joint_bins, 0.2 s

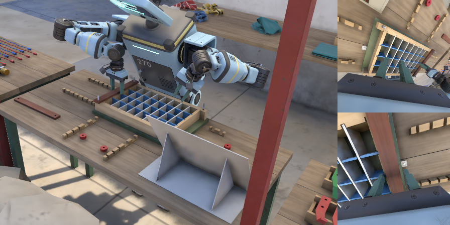R joints 130 27 -103 138 -88 77 110, 297 -83 62, 0 0 -100, 0 -100 0, 52. L joints 113 86 -63 120 122 -93 -129, 369 347 208, 0 -43 -90, 19 -88 43, 30. Torso joints 388. Base. Camera 1568 1088 960, -72 -47 -51, -58 81 5

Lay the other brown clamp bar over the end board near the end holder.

129 129 129 128 129 128 127 121 128 128 128 128 128 128 128 70 128 128 128 128
